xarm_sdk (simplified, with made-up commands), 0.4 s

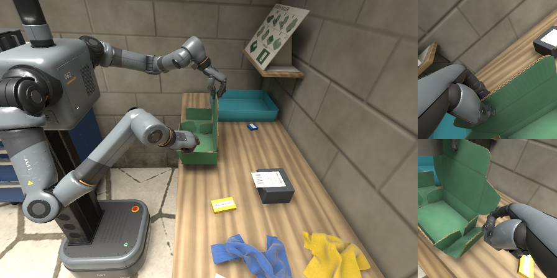R 495 -146 169, -4 35 -94, 94 33 8, 0, tips 35 78 94, 29 110 121, 6 40 65, -13 38 59. L 632 110 269, 0 -1 -100, -100 1 0, 0, tips 17 -38 123, 24 -50 125, 6 -51 124, -13 -51 121. Base. Camera 532 -743 662, 8 80 -59, 100 -6 5
right.set_servo_cartesian([495.0, -146.5, 169.0, 175.1, -19.9, 110.9])
right.set_gripper_position(0)
right.move_thumb(35.3, 77.6, 94.1)
right.move_index(29.5, 109.6, 121.0)
right.move_middle(5.6, 40.4, 64.5)
right.move_ring(-13.0, 37.8, 59.1)
left.set_servo_cartesian([632.2, 110.1, 269.0, 179.9, -0.8, -90.5])
left.set_gripper_position(0)
left.move_thumb(16.8, -37.6, 123.1)
left.move_index(23.8, -50.5, 124.8)
left.move_middle(5.6, -51.4, 123.6)
left.move_ring(-12.9, -51.1, 121.1)
base.move(0.0, 0.0, 0.0)

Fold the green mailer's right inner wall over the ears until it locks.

right.set_servo_cartesian([487.9, -172.0, 164.8, 175.8, -23.7, 105.1])
right.move_index(29.6, 109.4, 121.1)
right.move_middle(5.6, 40.4, 64.9)
right.move_ring(-12.8, 37.9, 59.0)
left.set_servo_cartesian([632.4, 110.9, 262.9, 179.5, -0.7, -90.3])
left.move_thumb(22.2, -71.4, 106.1)
left.move_index(21.8, -29.1, 114.0)
left.move_middle(5.6, -47.4, 121.6)
left.move_ring(-13.0, -44.4, 118.2)
